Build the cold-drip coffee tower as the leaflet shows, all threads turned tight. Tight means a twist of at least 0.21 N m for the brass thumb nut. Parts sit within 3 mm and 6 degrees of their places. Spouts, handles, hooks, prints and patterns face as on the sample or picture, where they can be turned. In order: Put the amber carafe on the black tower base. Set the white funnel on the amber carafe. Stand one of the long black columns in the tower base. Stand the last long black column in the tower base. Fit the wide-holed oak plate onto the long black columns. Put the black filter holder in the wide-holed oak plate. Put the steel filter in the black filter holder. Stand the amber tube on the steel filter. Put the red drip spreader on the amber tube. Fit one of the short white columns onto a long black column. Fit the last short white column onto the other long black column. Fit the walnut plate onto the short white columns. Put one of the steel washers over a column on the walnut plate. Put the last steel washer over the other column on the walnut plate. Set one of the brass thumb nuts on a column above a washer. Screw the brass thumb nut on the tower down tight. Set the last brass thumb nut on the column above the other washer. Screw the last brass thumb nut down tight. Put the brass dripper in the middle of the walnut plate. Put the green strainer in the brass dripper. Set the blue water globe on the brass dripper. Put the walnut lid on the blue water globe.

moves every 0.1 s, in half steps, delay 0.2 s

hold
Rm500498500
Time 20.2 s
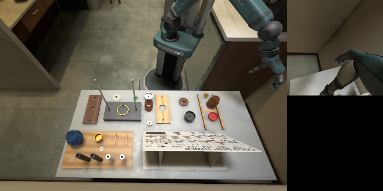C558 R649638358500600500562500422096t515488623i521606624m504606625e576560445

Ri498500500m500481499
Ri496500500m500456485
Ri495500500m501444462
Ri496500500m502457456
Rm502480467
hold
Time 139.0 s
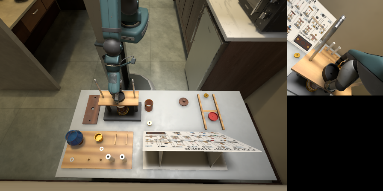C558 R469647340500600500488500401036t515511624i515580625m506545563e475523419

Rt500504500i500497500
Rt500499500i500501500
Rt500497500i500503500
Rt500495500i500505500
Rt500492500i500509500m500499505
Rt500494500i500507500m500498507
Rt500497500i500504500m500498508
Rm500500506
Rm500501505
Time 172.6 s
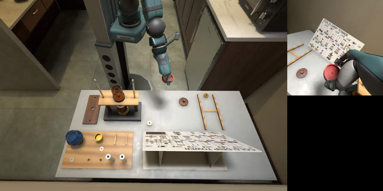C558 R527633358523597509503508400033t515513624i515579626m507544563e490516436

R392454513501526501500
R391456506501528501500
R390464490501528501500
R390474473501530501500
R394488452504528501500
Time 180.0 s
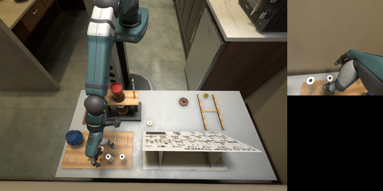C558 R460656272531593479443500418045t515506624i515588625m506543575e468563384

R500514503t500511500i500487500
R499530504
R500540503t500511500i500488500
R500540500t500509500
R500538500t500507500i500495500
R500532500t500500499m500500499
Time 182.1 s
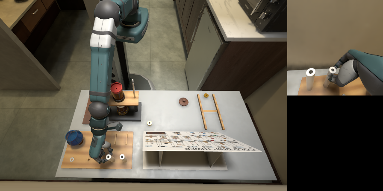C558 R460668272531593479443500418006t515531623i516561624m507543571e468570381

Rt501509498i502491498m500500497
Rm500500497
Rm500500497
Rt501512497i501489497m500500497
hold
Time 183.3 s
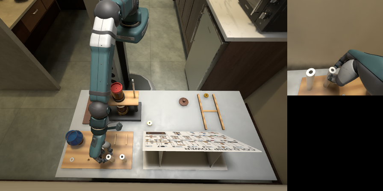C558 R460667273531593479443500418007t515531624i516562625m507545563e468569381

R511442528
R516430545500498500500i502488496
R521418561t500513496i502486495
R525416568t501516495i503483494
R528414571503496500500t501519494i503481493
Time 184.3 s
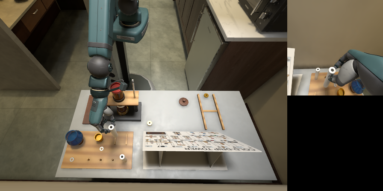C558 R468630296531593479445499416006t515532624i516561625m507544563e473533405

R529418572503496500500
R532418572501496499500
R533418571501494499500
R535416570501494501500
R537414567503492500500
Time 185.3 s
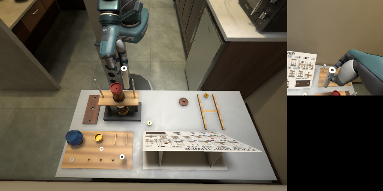C558 R483587333533593482453499412006t515532624i515561625m507545563e479512453

R514476517t503523491i505477490
R507490504500498500500t502516495i503484494m500500499
R503498500t501511497i502489497
hold
hold
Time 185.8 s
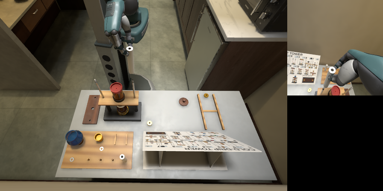C558 R488577340534593483455500410006t515532624i515561625m507545563e480512463

Ri502488496
hold
hold
hold
R497516500500502500500
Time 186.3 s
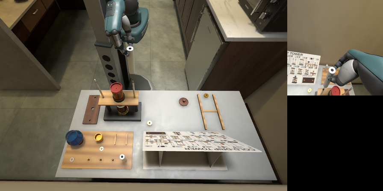C558 R488577340534593483456500410007t515531624i516561625m507545562e480512463

R497532500500504497500
R497540500499504496500
R496540501497504497500
R496536501
R499528501
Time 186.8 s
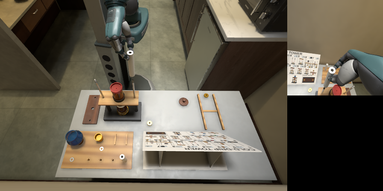C558 R488582340535592482454500411007t515531624i516561625m507545562e480511462

R500514500
R500504500
hold
hold
R500502500
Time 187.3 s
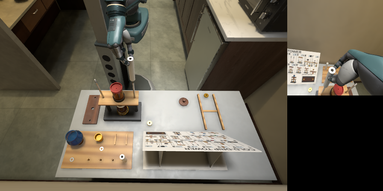C558 R487588340535592481453500412007t515531624i516561625m507545562e480511461

R500506500
R499508499
R499510499
R500510500
R501510501
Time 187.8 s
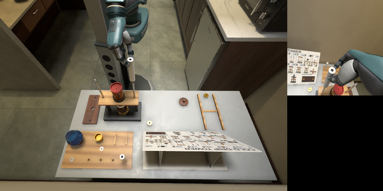C558 R487589340535592481453500412007t515531624i516561625m507545562e480511460

R500508500
hold
hold
hold
R501520501t501511497i501490497m500500501
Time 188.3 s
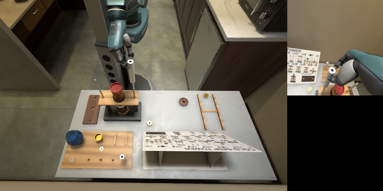C558 R487591340535592481453500412007t515531624i516561625m507545562e480512459

R500544500t501509497i501492497
R500564500t501508498i501493498
R499576501t501506498i501494498
R499580501i501494499
R500578500t501505499i501495499
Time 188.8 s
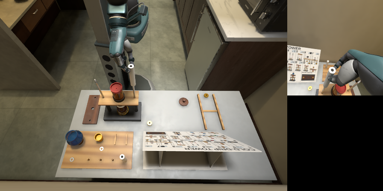C558 R487599340535592481453500412007t515531624i516562625m507545563e480512456

R500578500m500500501
R500574500t501504499
R499554501m500499502
R499534501i500495499
R499520501
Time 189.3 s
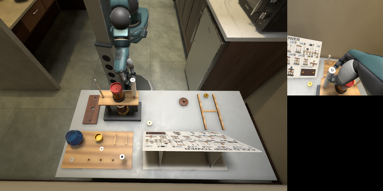C558 R487619340535592481453500412008t515531624i516562625m507545563e480513443

R500516500i500496499
hold
R500502500
hold
hold
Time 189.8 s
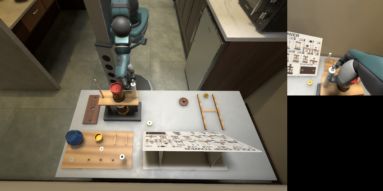C558 R487625340535592481453500412008t516530624i515562625m507544565e480515438

Rt500503499i501497499m500500501
Rt500501500i500499500
Rt500499500i500501500m500500499
Rt500497500i499503500m500500499
Rt500495500i500505500
Rt500493500i500508500m500499504
Rt500495500i500506500m499500504
Rm499500506
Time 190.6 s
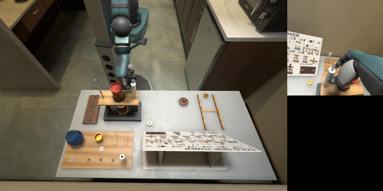C558 R487625340535592481453500412013t515527624i515566625m507544564e480515438

Rm499500506
Rm500500502
Rm500500502
Rm500500502
hold
R500496500m500500502
R500478500
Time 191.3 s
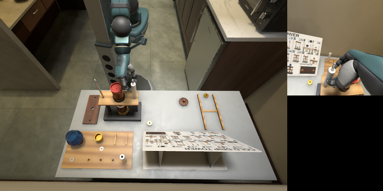C558 R487625340535592481453500412020t515523624i515571625m506543572e480515438

R500456500
R500442500
R500438497
R499442484
R493448467500502500500
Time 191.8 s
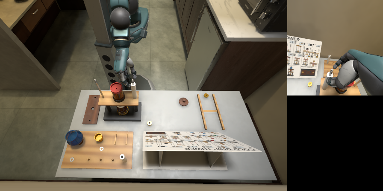C558 R487616340535592481453500412020t515523624i515571625m506543574e480513444

R489462443
R487478426501502501500
R484504409
R481528401
R481550401500502500500
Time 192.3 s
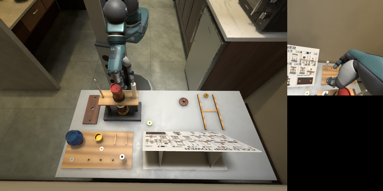C558 R485607325534592481452500412020t515523624i515571625m506543574e479515438

R483562405500502500500
R481574412499502501500
R484582418
R485588422499500501500
R485590425
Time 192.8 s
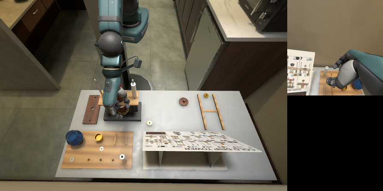C558 R481621303533592482451501413020t515523624i515571625m506543574e478524416

R484590426
R484590426499502501500
R485588425
R485584428
R488570442
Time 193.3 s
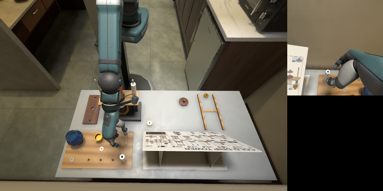C558 R478643283533593482451501413020t515523624i515571625m506543574e476544394

R489550460
R493526479
hold
hold
hold
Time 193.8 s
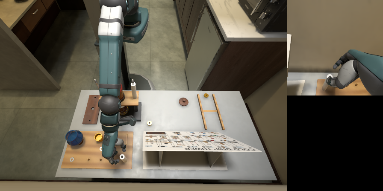C558 R475657272532593482450500413020t515523624i515571625m506543574e475562383

hold
R500514500
R500528500
R500540500
R500540500
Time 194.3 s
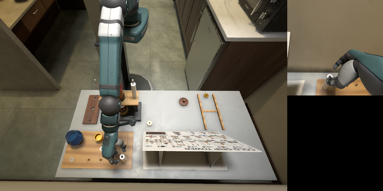C558 R475658272532593481450500413020t515523624i515571625m506543574e475563383

R500538500
R500532500
R499520501
hold
hold
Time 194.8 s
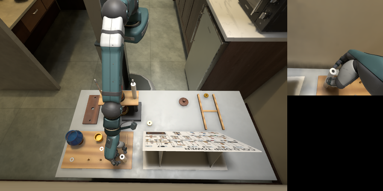C558 R475668272532593482450500413020t515523624i515571625m506543574e474569381

hold
Rt500504500i500495500
hold
Ri500495500
Rt500503500i500495500
Rt500503500i500495500
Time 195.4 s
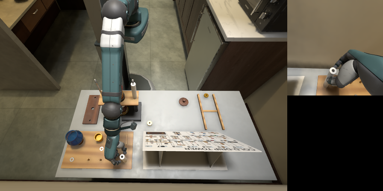C558 R475668272532593481450500413015t515526624i515567625m506543574e474570381

Rt500503500i500495500
Rt499503500i500495500
Rt499500500i500498499
Rt501510497i502489496m500500499
Rt502521493i503480492m500500497
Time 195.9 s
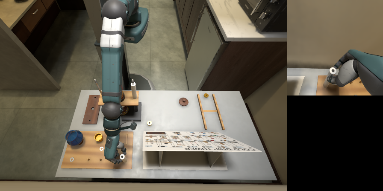C558 R475668272532593481450500413010t515528624i515562626m506543574e474570381

Rt504528490i505474489
Rt503527490m500500497
Rt503527490m500500497
Rt503524491i504478491m500500497
Rt502517495i503485495m500500497
Rt501512497i502489497m500500497
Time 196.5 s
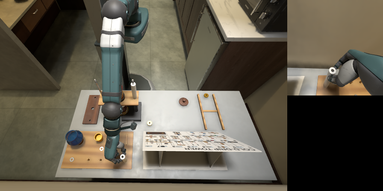C558 R475668272532593481450500413006t515530624i516560625m506544570e474570381

Ri502488496m500500497
Rm500500497
Rm500500497
hold
hold
R501480501t502513496m500501499
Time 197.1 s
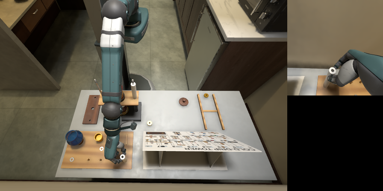C558 R475668272532593481450500413008t515530624i516560625m506544564e474570381

R501458501
R499448504
R496452510500502500500
R490442527
R483430545500504500500
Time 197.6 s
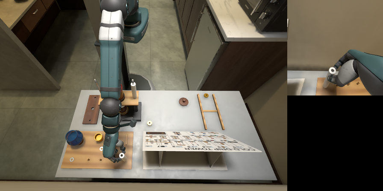C558 R475660273532593481450500413008t516530624i516560625m506545563e474565382

R475418561500504500500t502514496i502487495
R475416566501506499500t502517495i503484494
R474414568503506500500t502520493i503481492
R472414569503506500500t502523492i503479491
R474414570501506501500t503526490i504476489
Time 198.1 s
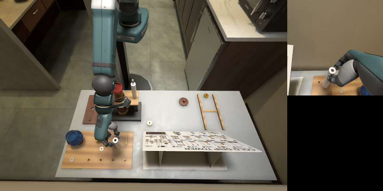C558 R470641286532592479446500416008t516530624i516560625m506545563e473546393

R474414570501506501500t503528489i505474488
R471414570501506501500
R471414570503506500500
R472416572503508500500
R474416573501508499500
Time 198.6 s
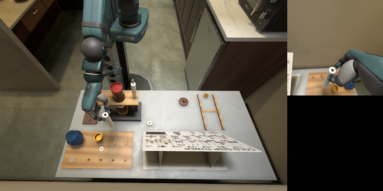C558 R462619304530593478442499419007t516531624i516560625m506545563e472527413

R474418573500508500500
R472418575501508501500
R472418572503508500500
R472416572503508500500
R471416570501510501500
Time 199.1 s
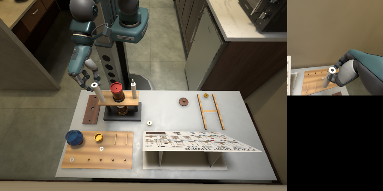C558 R455598323529593476436500423007t516531624i516560625m506545563e474515436

R471420568500510500500
R477436556500508500500
R483456539503506500500
R488476520t502525491i504477490
Rt502517494i503484494m500501499
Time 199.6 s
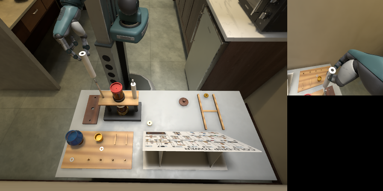C558 R449579339527593473430499428007t516531624i516560625m506545563e478512457

Rt501512497i502489497
R500500500
Ri501488496
hold
hold
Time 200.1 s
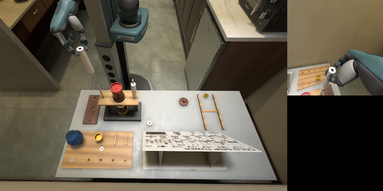C558 R448577341527593474430500429008t516530624i516561626m506546562e479512459

hold
hold
R499516501
R499532501497502500500
R499542501
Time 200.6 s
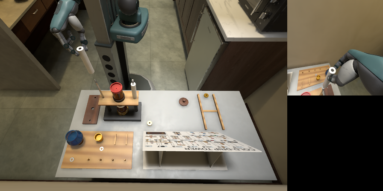C558 R448577341527593474430500429008t516530624i516561625m507546562e479512459

R499542504497502500500
R499536504
R499526501
R500514500
hold
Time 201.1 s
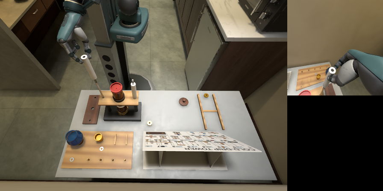C558 R448587341526592472429499430008t516530624i516561625m507546562e479512458

hold
R500498500
hold
R500504500
R500508500
R500510500
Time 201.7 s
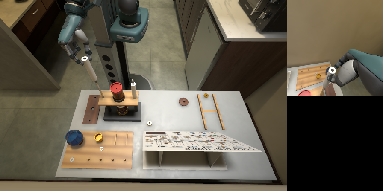C558 R447588341526592472429499430008t516530624i516561625m507546562e478512457

R500510500
R500510500
R500510500
hold
hold
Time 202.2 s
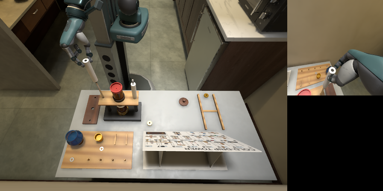C558 R447591341526592472429499430008t516530624i516561625m507546562e478512457

hold
R500520500t501510497i501490497
R500544500t501509498i501492498
R500564500t501507498i501493498
R500578500
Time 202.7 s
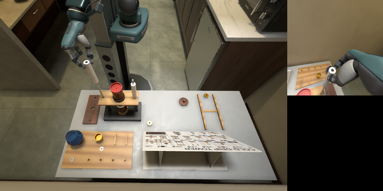C558 R447594341526592472429499430008t516530624i516561625m507546562e478512456

R500584500t500502499i500498499
R501586499t501503499i500498499m500499501
R503584497t502504499i500496499
R503580497t503506499i501494499
R503562497i501491498
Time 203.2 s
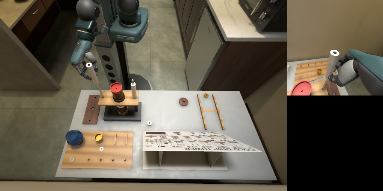C558 R447613342526592472429499430004t514533623i516560625m507545562e475513447

R503538497t504507498i501490497
R504524499i502490496
R504518499t504507498
R503512497
Ri501491497
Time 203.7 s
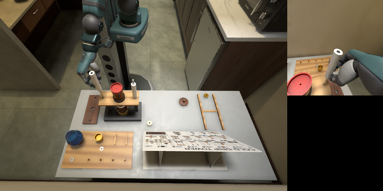C558 R447625342526592472429499430003t515534623i516559625m507545563e472515438

hold
hold
R500500500
hold
hold
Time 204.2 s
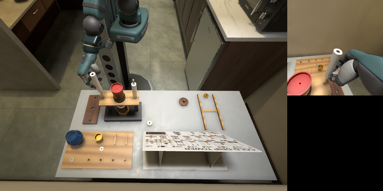C558 R447625341526592472429499430003t516534623i516559624m507545563e471515437

Ri501492498
R500500500
hold
Rt501507498
Ri501492498
hold
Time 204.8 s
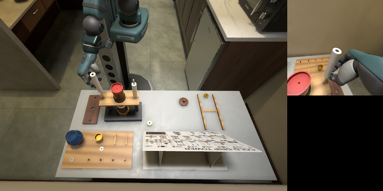C558 R447626342526592472429499430000t517535623i516556624m507545563e471515437

Rt500503499i500496499
Rt500499500i500501500
Rt501496501i500504500
Rt501494501i500505500
Rt500489501i499512500m500500502
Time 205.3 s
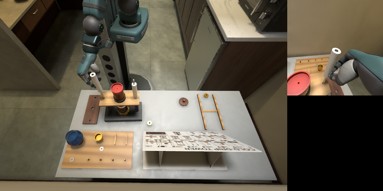C558 R447626342526592472429499430000t516536622i516556625m507545563e471515437

Rt499488501i499512500m500499505
Rt499492501i499509501m500499504
Rt499496501m500499507
Ri500502501m500500506
Rm500500506
